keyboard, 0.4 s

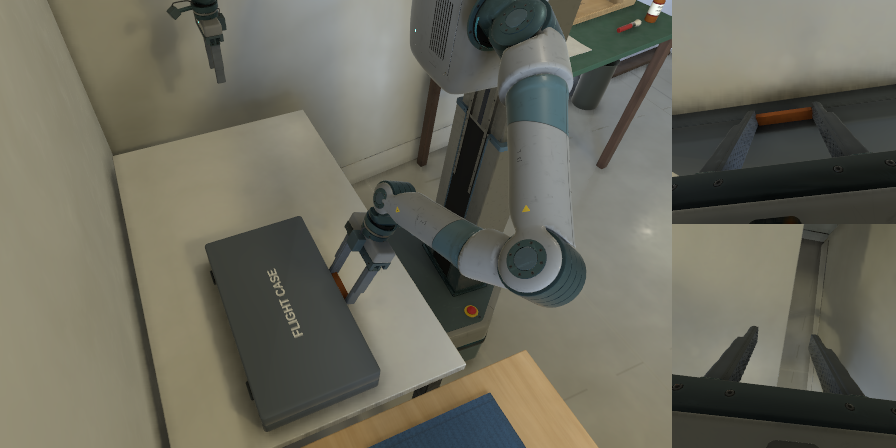R -339 792 1294, 0 100 0, -40 0 92, 74. L 22 947 660, -39 91 -16, 39 1 -92, 80. Base. Camera 1005, 0 75 66, 100 -1 0

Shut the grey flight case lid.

L> f1 z32
